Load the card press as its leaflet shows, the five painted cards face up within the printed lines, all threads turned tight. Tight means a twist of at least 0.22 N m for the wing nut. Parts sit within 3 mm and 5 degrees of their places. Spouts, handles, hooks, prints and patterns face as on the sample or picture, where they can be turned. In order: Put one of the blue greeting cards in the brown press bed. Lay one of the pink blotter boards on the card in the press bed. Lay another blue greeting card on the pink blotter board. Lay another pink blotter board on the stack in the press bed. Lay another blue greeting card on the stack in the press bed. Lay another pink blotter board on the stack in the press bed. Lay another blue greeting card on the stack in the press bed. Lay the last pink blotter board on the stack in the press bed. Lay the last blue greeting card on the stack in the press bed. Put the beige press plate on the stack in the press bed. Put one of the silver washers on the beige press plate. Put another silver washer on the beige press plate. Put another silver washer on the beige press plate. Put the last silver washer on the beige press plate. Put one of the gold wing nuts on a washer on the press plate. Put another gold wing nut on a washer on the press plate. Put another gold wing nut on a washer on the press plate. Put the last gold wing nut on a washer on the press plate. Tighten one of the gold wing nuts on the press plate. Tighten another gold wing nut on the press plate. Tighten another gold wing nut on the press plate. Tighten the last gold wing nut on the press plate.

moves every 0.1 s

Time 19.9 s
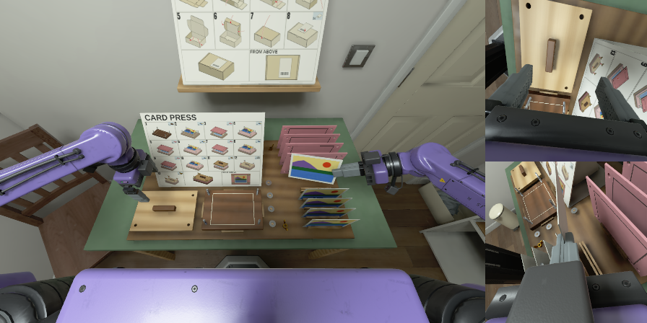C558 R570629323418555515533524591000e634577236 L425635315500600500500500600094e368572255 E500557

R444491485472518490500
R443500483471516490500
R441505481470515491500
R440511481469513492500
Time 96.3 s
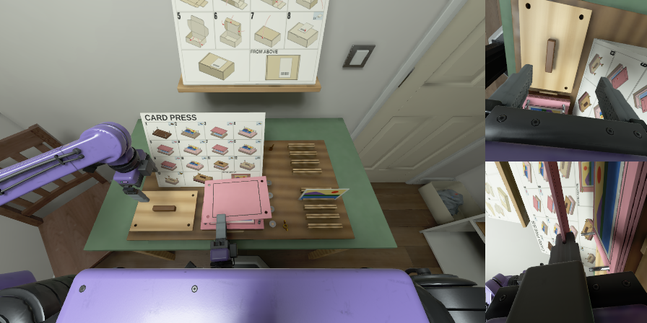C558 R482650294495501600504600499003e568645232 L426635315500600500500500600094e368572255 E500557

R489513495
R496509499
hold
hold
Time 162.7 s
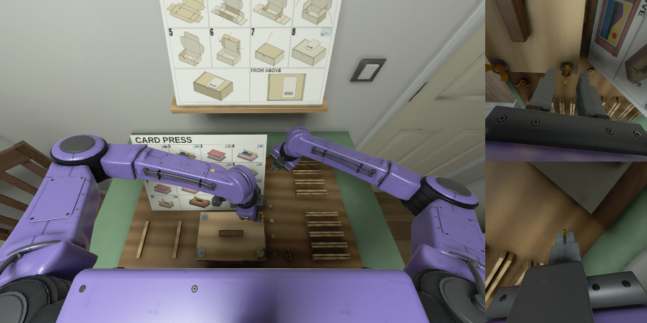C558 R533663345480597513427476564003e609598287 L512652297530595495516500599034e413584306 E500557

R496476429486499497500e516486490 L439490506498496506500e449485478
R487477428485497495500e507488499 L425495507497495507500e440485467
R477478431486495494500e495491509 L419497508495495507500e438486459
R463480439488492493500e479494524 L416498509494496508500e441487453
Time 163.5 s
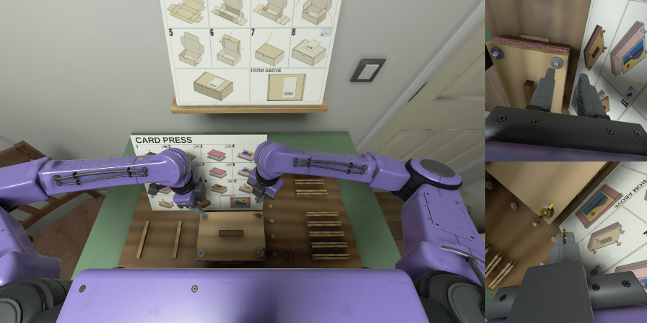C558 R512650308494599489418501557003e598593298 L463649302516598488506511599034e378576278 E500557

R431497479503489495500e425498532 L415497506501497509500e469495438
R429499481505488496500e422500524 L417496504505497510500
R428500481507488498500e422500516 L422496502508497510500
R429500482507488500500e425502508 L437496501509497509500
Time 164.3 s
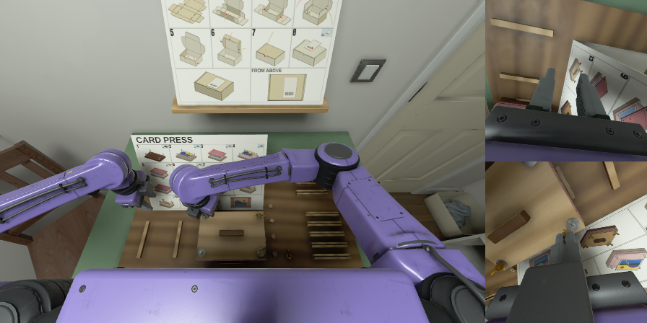C558 R470651296501600499406501535003e553594307 L424647304501600500500500600034e367575245 E500557

R491509499
hold
R500503500
L500500500
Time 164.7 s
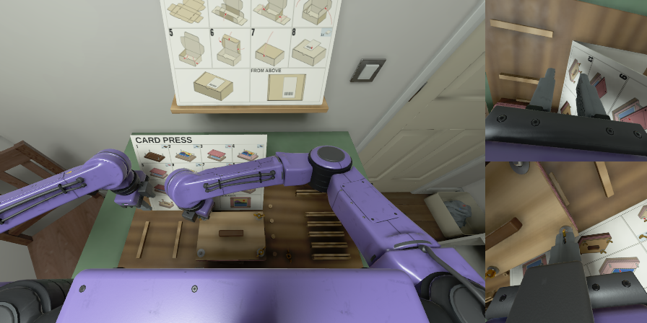C558 R467653296500600500406500533003e550595306 L423647304500600500500500600034e366575245 E500557

hold
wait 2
R501501500
R501502500
R500504500
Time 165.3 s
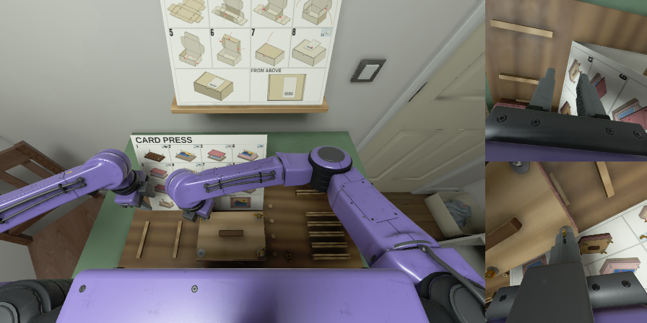C558 R467654296500600500406500533003e551596306 L423647304500600500500500600034e366575245 E500557

R500505500
R500507500
R500508500
R500508500
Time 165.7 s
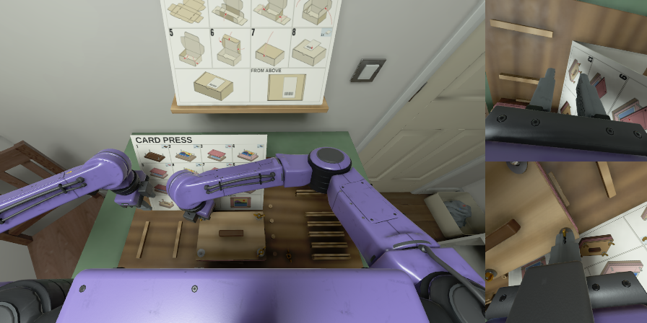C558 R467656296500600500406500533003e551597306 L423647304500600500500500600034e366575245 E500557

R500505500
R500500500
hold
hold
hold
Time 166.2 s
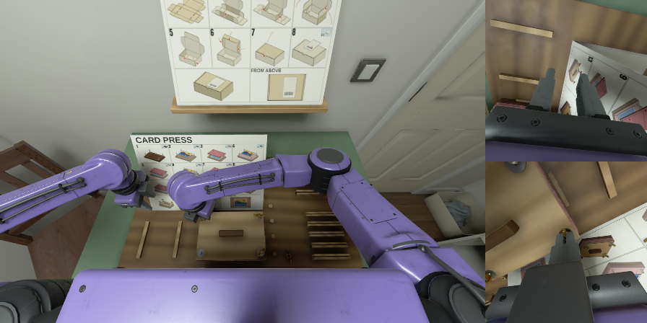C558 R467657296500600500406500533003e551597306 L423647304500600500500500600034e366575245 E500557

hold
hold
R500501500500523500500e500497501
R500501500500547500500
R501501500500565500500e499487504
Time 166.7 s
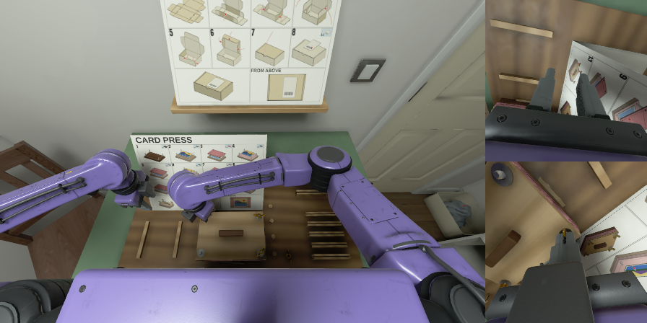C558 R467657296500600500420500560003e550595307 L423647304500600500500500600034e366575245 E500557

R501501500500569500500e499487504
R501501500500561500500
R501501500500548500527e498492502
R501501500500530500500
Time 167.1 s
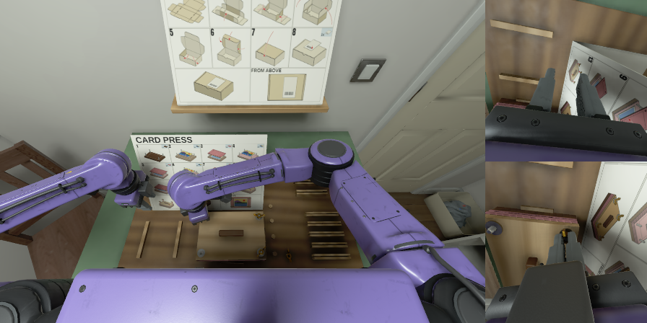C558 R468657296500600500474500597023e550591308 L423647304500600500500500600034e366575245 E500557

hold
hold
hold
R500496499
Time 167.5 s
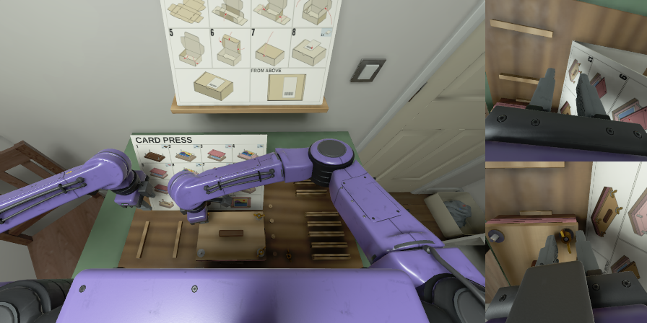C558 R468657296500600500482500598030e550591308 L423647304500600500500500600034e366575245 E500557

R501491500500500500504
R509485502
R521482505500501500500
R541484509499502500500e541489506
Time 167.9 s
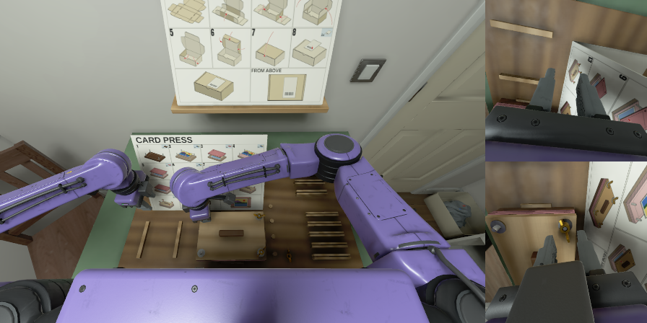C558 R472652297500600500482500598034e553588309 L423647304500600500500500600034e367575245 E500557

R559488513499503499500e559490504
R573492516499504499500e573494498
R580495517499505499500e580495490
R583497517499505499500e582494482
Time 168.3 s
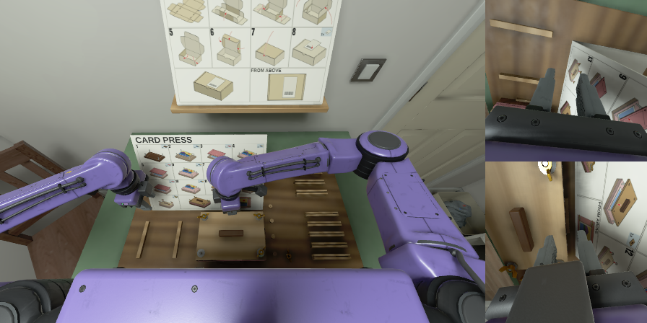C558 R494649302500600499487501599034e574585309 L423647304500600500500500600034e366575245 E500557

R583498517499505499500e580493474
R583499517500504499500e577492466
R583499517500505499500e575495457
R583499517500505499500e570495450
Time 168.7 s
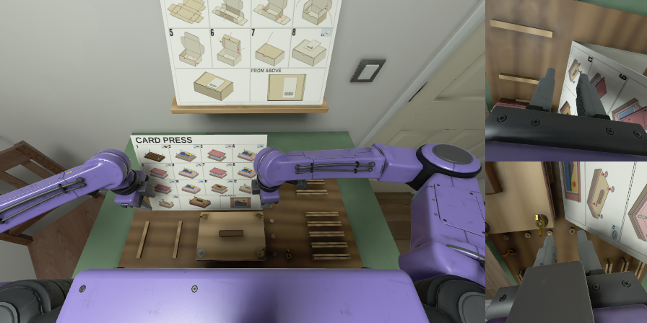C558 R522649308500600499493501600034e601583299 L423647304500600500500500600034e366575245 E500557

R584499517500505499500e564494444
R582499517501504499500e555491442
R577499515501504499500e548491441
R563499512501503500500
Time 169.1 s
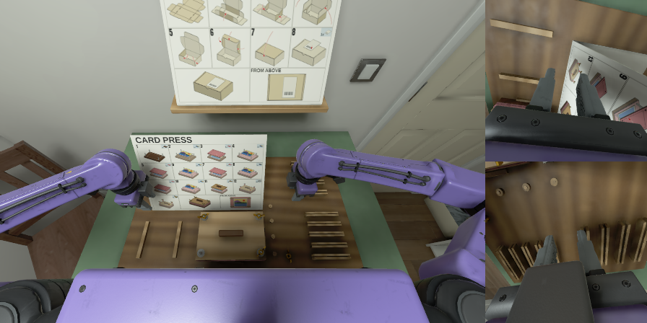C558 R548648313500600500498500600034e621581280 L423647304500600500500500600034e366575245 E500557

R546500509500503500500
R527500505
hold
R504500501
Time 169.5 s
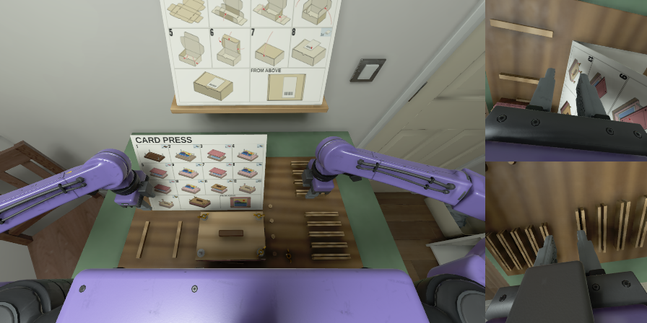C558 R557648315500600500500500600034e627579270 L423647304500600500500500600034e366575245 E500557

hold
hold
hold
B496500500
B483500500
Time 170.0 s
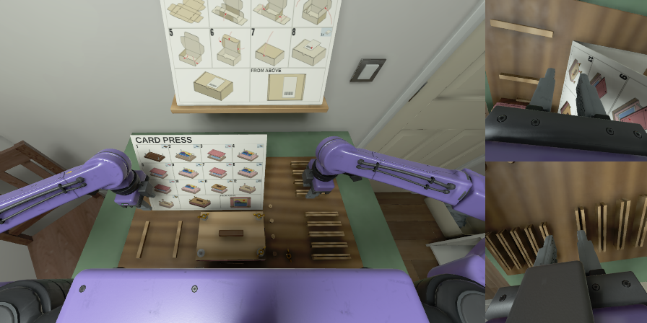C558 R557648315500600500500500600034e627579270 L423647304500600500500500600034e366575245 E500557

B467500500
B455500499
B452500499
B457500499
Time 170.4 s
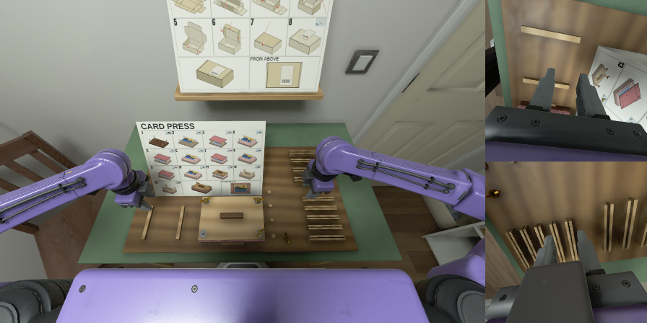C558 R557648315500600500500500600034e627579271 L423647305500600500500500600034e366575246 E500557

B469500500
B486500500
hold
hold
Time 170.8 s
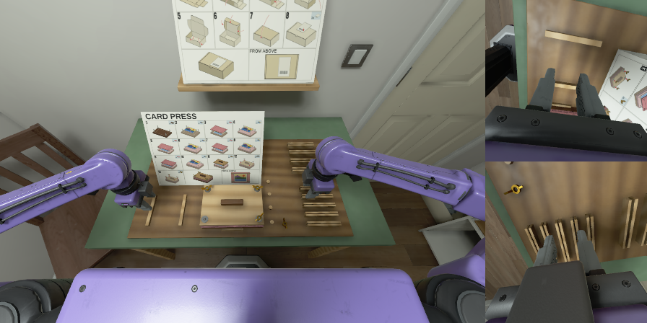C558 R557648315500600500500500600034e627579271 L423647305500600500500500600034e366575246 E500557

hold
hold
hold
hold
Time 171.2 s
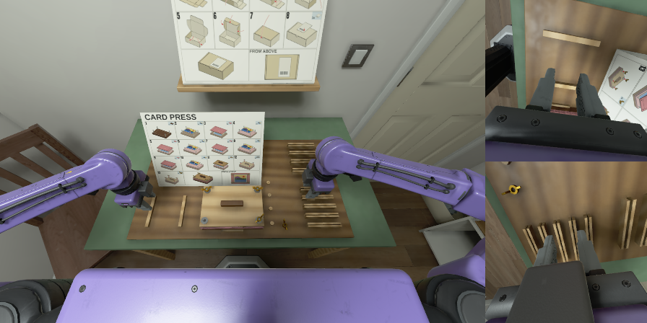C558 R557648315500600500500500600034e627579271 L423647305500600500500500600034e366575246 E500557

hold
hold
hold
hold
